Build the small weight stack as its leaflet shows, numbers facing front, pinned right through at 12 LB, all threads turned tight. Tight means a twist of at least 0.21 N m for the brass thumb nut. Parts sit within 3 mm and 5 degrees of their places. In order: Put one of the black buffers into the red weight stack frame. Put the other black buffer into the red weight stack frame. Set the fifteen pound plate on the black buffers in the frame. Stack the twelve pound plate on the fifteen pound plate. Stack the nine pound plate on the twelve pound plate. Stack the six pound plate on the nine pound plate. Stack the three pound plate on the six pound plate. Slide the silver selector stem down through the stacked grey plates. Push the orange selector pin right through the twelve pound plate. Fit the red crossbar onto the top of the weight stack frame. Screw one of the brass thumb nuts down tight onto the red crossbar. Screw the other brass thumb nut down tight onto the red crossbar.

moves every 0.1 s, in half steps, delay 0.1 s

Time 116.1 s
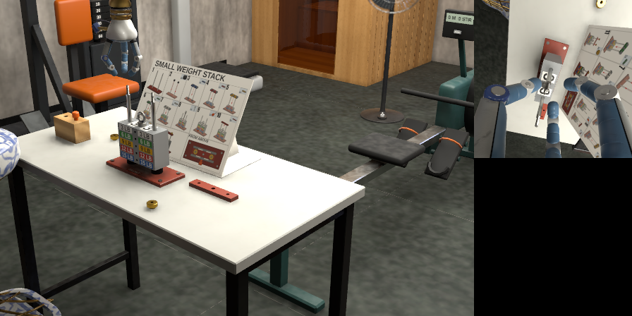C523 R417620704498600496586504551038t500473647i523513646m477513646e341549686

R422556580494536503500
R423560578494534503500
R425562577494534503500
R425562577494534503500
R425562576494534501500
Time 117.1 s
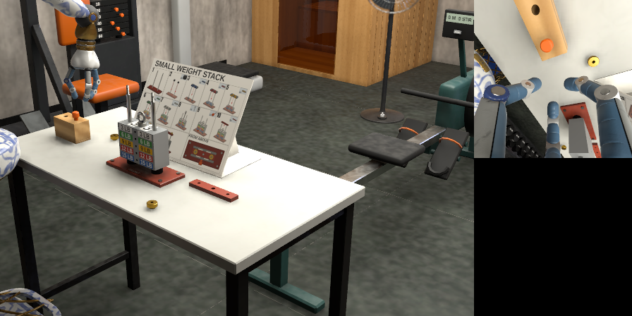C523 R376653747489599488599509488038t500473647i523513646m477513646e333549703

R460532538498518500500
R479516520
hold
R500498500
hold
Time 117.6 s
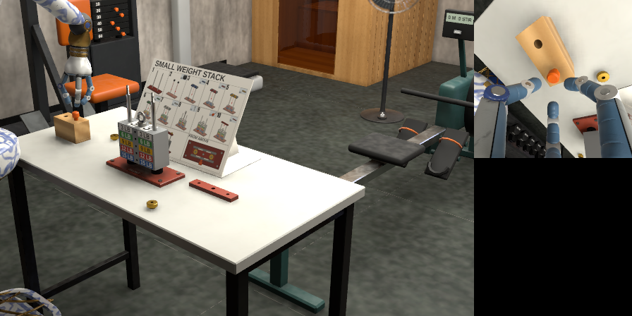C523 R369659754488598487597509477038t500473647i523513646m477513646e335552709

R500504500
R496522499
R493542497
R493546497
R498540498
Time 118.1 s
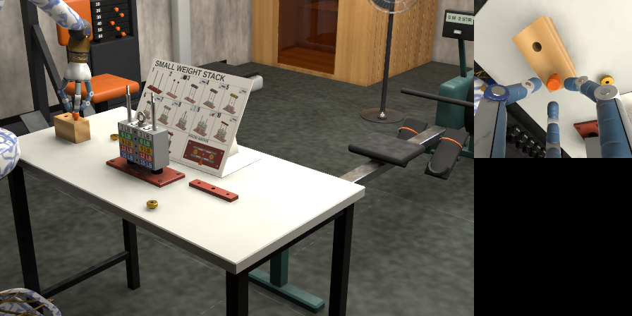C523 R368666754488598487597509477038t500473647i523513646m477513646e336554711

R500522498
hold
R500500500
hold
Rt500503500i498499500m502499500
Rt500505500i496498500m504498500
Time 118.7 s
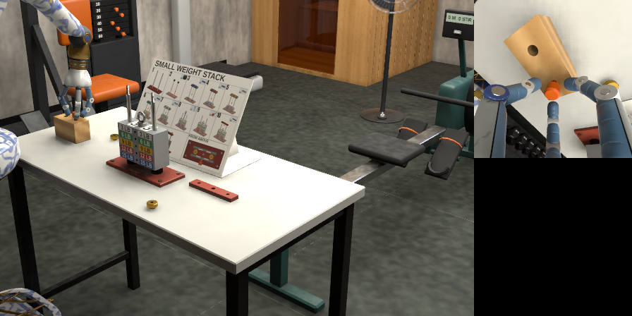C523 R368669754488598487597509477038t500473647i523513646m477513646e337555712

hold
Rt500505500i496498500m504498500
Rt500505500i496498500m504498500
Rt500505500m504498500
Rt500505500i496498500m504497500
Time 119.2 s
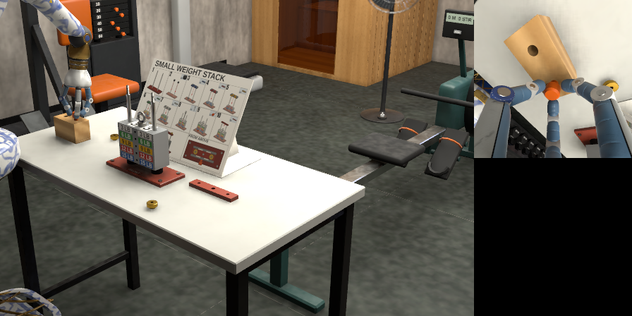C523 R368669754488598487597509477025t500481647i518510646m482511646e337555712

Rt500503500i496498500m504497500
Rt500499500i501500500m504497500
Rt500505498i495497498m505497498
Rt500513494i486492492m513493492
Rt500516492i482490490m516491490
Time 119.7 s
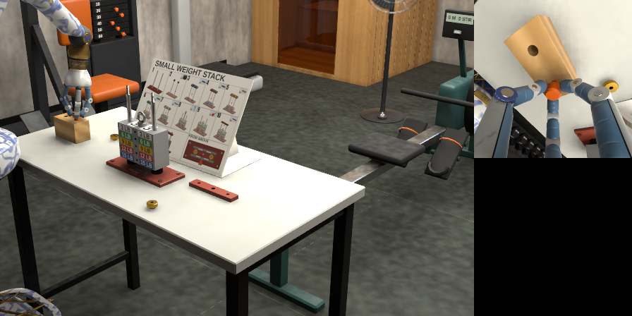C523 R368669754488598487597509477020t500482647i517509647m486508647e337555712

R500494500t500514493
R500470500
R500442498
R501422496
R506418487502500498500t500514493i482489489m516491490
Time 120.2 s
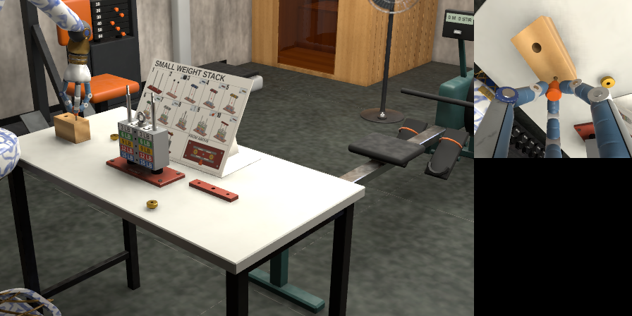C523 R368660754488599488597509477018t500484646i516510646m487508646e333551708

R520440453504500497500t500516492i480487488m518490488
R531470419505500495500t500518491i478486486m520488487
R544498398509500492500t500516492i480487488m518490489
R546512387509500492500t500514493i482489489m515491491
R547518385509500492500t500516492i480487488m517490489
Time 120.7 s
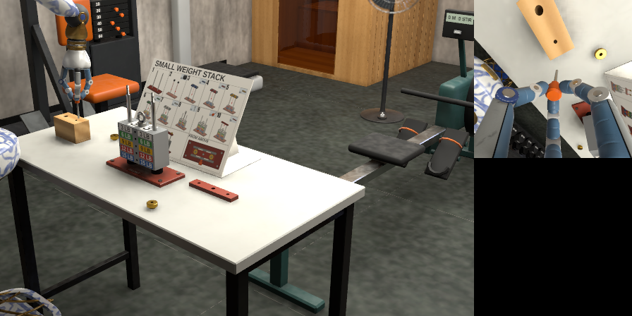C523 R375651735494600494597505478017t500484646i516509646m487508645e326544694

R549518385508500490500t500517491i478486486m519489488
R549520383508500490500t500518490i477485484m520488486
R547518383508500490500
R547518385508502490500i477485485m520488487
R549520385510502490500
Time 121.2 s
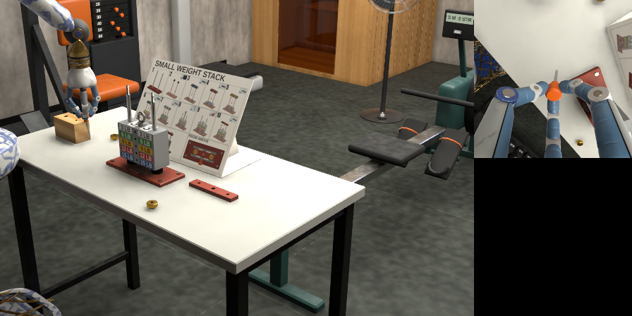C523 R388656704502600503597499478017t500484646i516509646m487508645e326543684

R549520385512500490500
R547522385513500485500
R546528387526500475500
R540534392540500464500
R528534415547500456500
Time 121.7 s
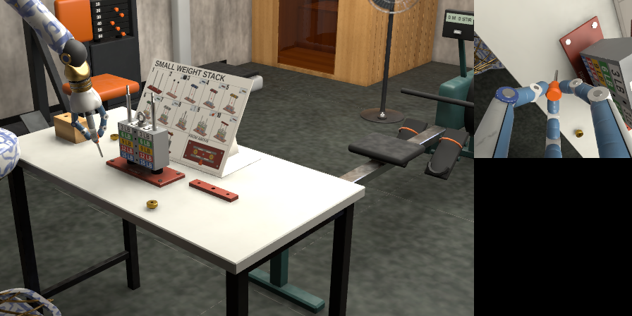C523 R401663673518596521596488476017t500484646i516509646m487508645e335546671

R520532443550500452500e529534385
R514532465555500447500
R509534474562502441500
R507534482564502439500
R508532488560502442500
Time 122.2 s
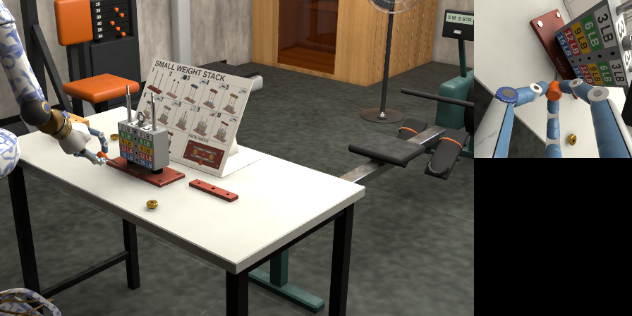C523 R406672661555558561584460462017t500484646i516509646m487508645e344564635

R515526501550502454500
R524516520533502469500
R526508528517500484500
hold
Rt501516492i480486487m517491490
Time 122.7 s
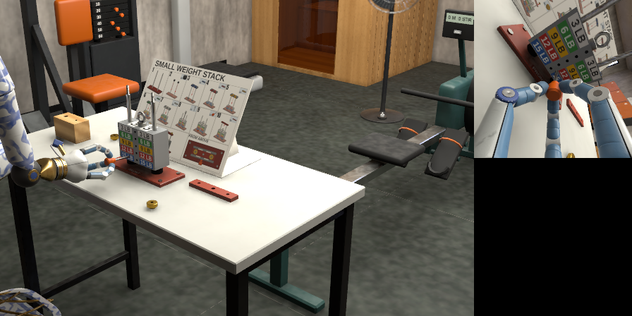C523 R411676663567518572570451448017t500484646i516509646m487508645e349585619

Rt501513494i483488490m513493493
Rt501513494
R505502507504500497500t501513494
R513506514509500492500t501513494
R516508517508500490500
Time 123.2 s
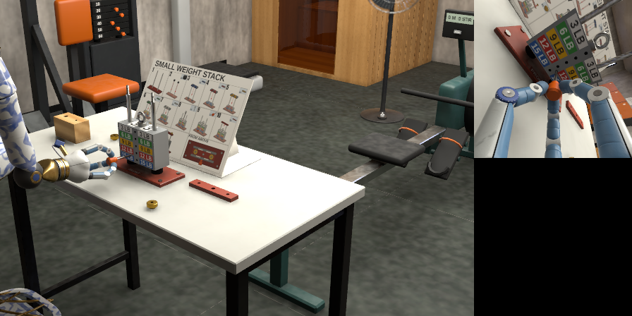C523 R412676664567515572569451447018t500484646i516509646m487508645e351588618

R514504518507500493500
R513502514
R510502512
R508500509
hold
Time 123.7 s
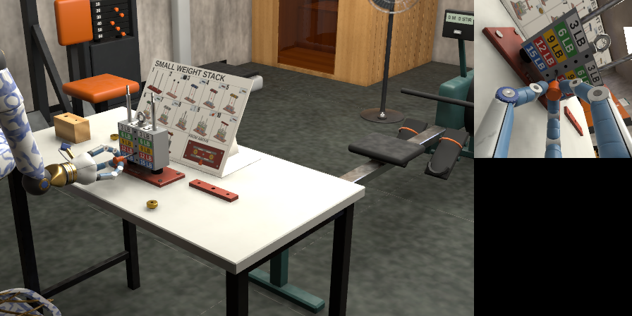C523 R415677668568509573567450445018t500484646i516509646m487508645e353592617

hold
hold
R510498512
R521498524
R524500528500498500500
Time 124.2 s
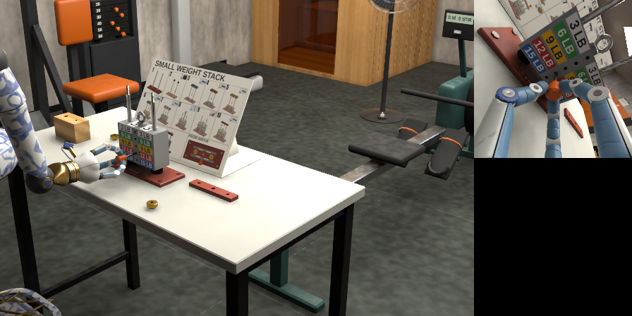C523 R417677670568509573567450445018t500484646i516509646m487508645e354592618

R523500526t501513493i482489489m512493493
R523500526t501513493
R523500526t501513493
R513500516t501513494
hold
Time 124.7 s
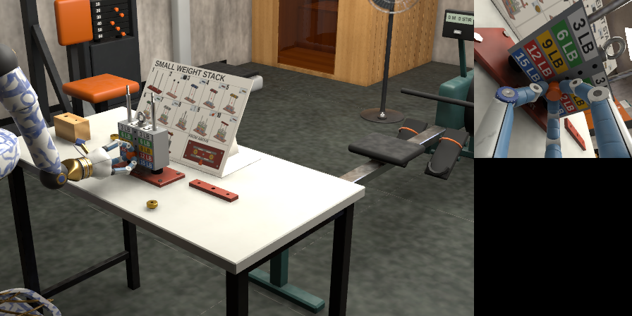C523 R424677677567509574567450445018t500484646i516509646m487508645e358593621

Rt501514493i481488488m513492493
Rt501513494i482488489m512493494
Rt501510495i486491492m509494495
Rt500503499i495497498m503498499
Rt500499500i501500500m500501500
Rt500499500i501500500m499501500
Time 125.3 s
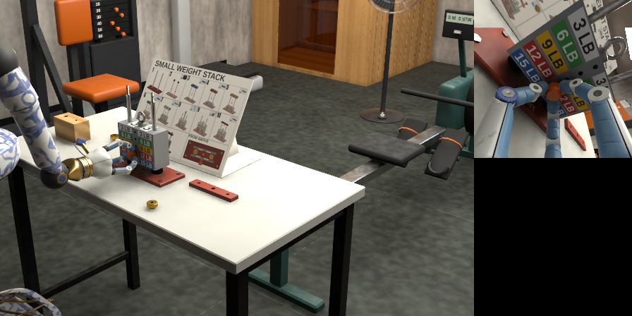C523 R424677677567509573567450445018t500483646i516509646m486508646e358593621

Rt500498500i501501500m499501500
Rt500498500i502501500m498501500
Rt500494500i505503500m495503500
Rt500490500i508505500m491505500
Ri506503500
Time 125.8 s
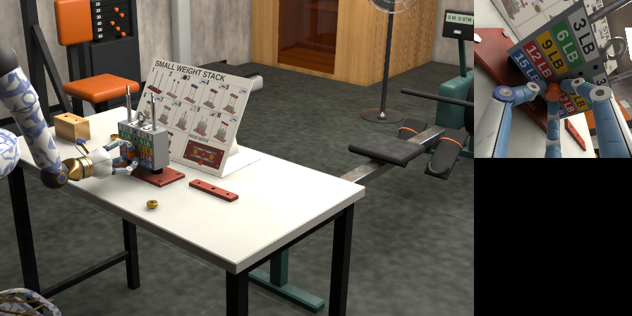C523 R424677677567509574567450445029t500478647i520512646m482511646e358593621

hold
Rm497501501
R490498488t500494500i505503500m494503501
R474494472t500489500i510506500m489506500
R469492465t500488500i510506500m489506500e474492481
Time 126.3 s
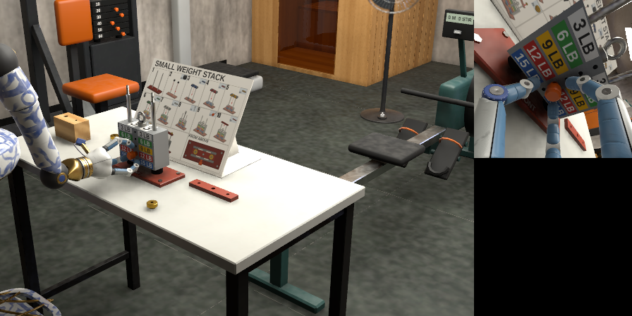C523 R422676676567509573567450445047t500468647i527515647m473515647e357592620

R471494467
R482496479
hold
Ri501501500
hold
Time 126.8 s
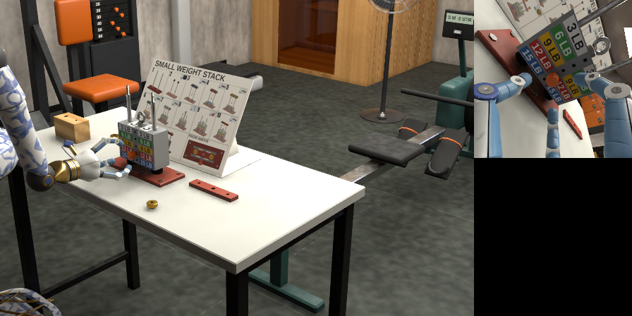C523 R417675670567509573567450445067t500458647i536520647m464521647e353591618

hold
B499498500
B498492500
B496485500
B494479500
B492473500
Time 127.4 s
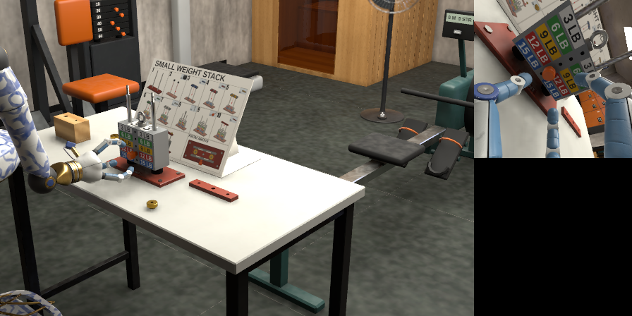C523 R420675665567509573567450445068t500458647i536521647m464521647e356591613

B490468500
B489464500
B488461500
B488459500
B488459500
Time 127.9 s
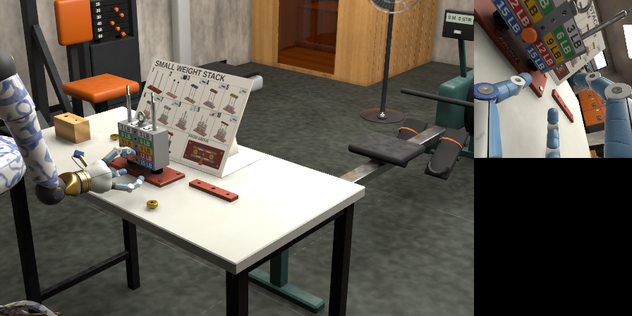C523 R430675647567509573567450445068t500458647i536521647m464521647e367591595

B488460500
B488462500
B489465500
B491469500
B493474500
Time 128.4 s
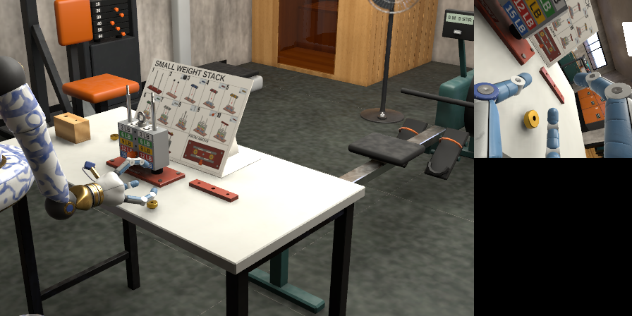C523 R441675629567509574567450445068t500458647i536521647m464521647e377591577

B494480500
B496486500
hold
hold
hold
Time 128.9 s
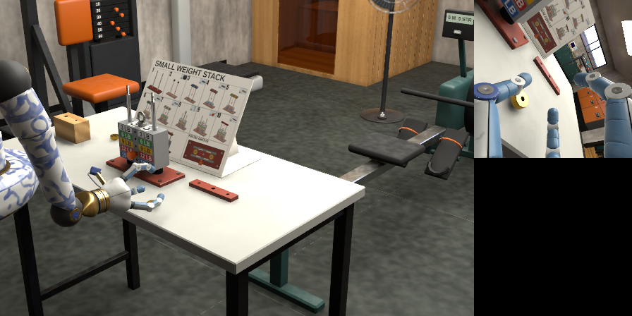C523 R445676624567509574567450445068t500458647i536521647m464521647e381591572

hold
hold
hold
R522494500482498501500
R547488499460496506500
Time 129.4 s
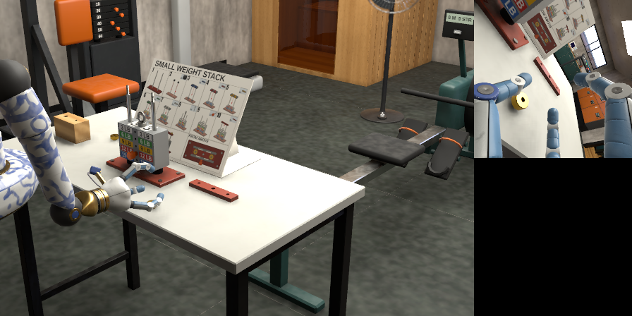C523 R446675624567513573568448448068t500458647i536521647m464521647e381589574

R568484505440490507500
R581482509429486510500
R585484516425480512500
R580488525423476515500
R576494534424470517500
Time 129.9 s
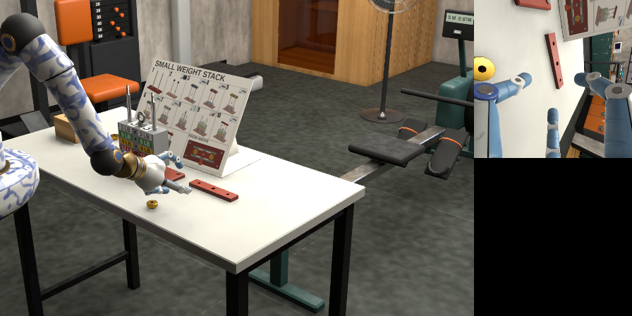C523 R466673627551562559578437498068t500458647i536521647m464521647e386569600

R572498545426466520500
R566506557429464524500
R560512566432460525500
R551520574436458529500
R541524576443460531500
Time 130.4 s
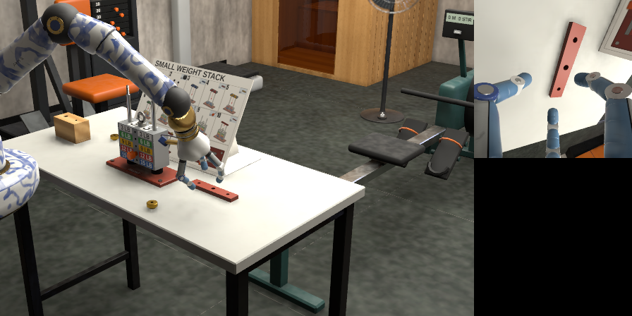C523 R482676641518596522577472558068t500458647i536521647m464521647e400576637

R531524565454468527500
R519520547469478520500
R506512523484488511500
R501506506493496505500
hold
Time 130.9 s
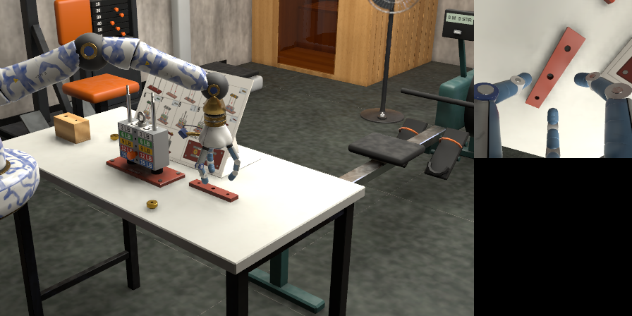C523 R487679651500600500567499574068t500458647i536521647m464521647e408593649

hold
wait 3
R500500498
hold
hold
hold
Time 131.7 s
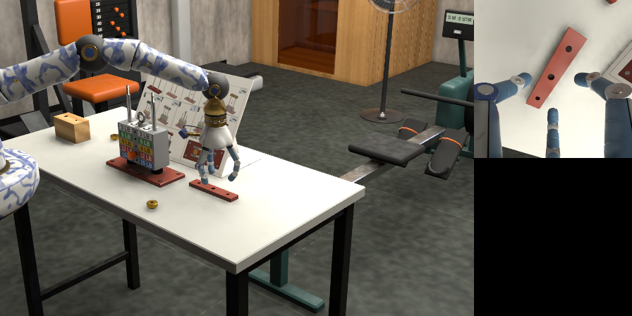C523 R487680651500600500567500574068t500458647i536521647m464521647e409594649

R498522502
R496542503
R498548502
R498540500
R500522500
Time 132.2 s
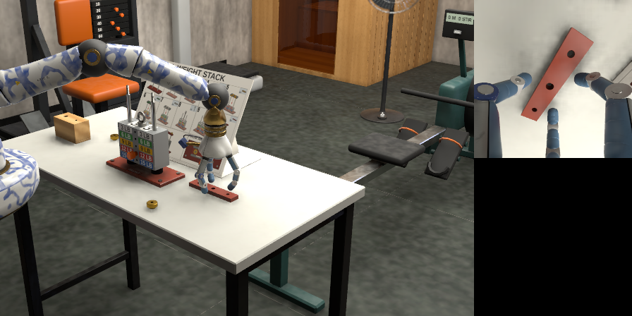C523 R486688651500600500567500574068t500458647i536521647m464521647e410597650

hold
hold
Rt500506500i495497500m505498500
Rt500511500i490495500m510495500
R500504500500500500500t500512500i490494500m510494500
Rt500512500i490494500m510494500
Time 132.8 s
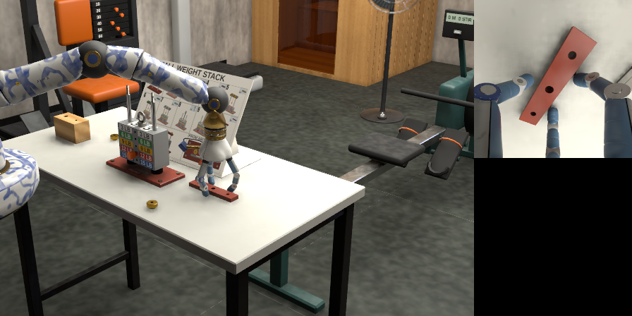C523 R486689651500600500567500574060t500463647i534519646m467519646e410598650

Rt500505500i491495500m504498500
Rt500499500i496498500m504498500
Ri501500500m504497500
Ri502501500m504497500
Rt500507498i494496498m505497498
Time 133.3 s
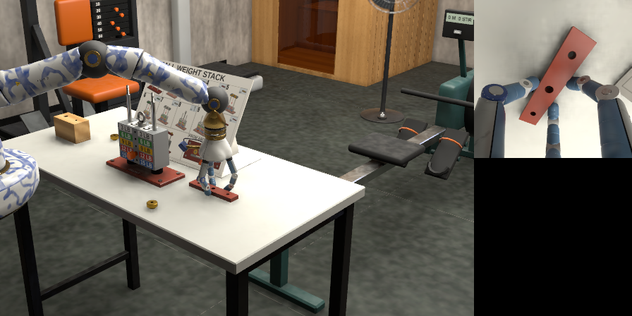C523 R487689651501600500567500574044t500468647i526515647m476515647e410598650

Rt500516495i483490493m515491493
Rt500523491i474485487m524485487
Rt500523490i477484487m522484487
Rt500524490i481485488m518485488
Ri489485492m511486492
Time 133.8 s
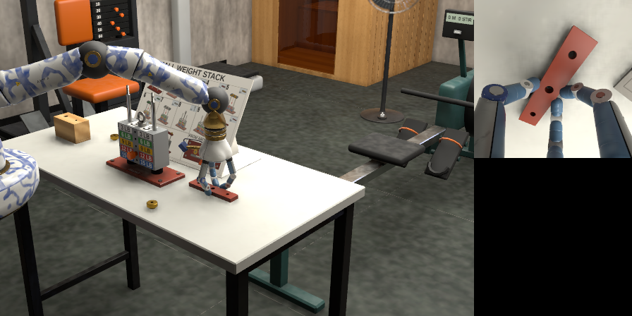C523 R486689651500600500567500574026t500471646i510513642m490513642e410599650

Rm508486493
Ri493484493m507485494
hold
Rm506484494
Ri494483493
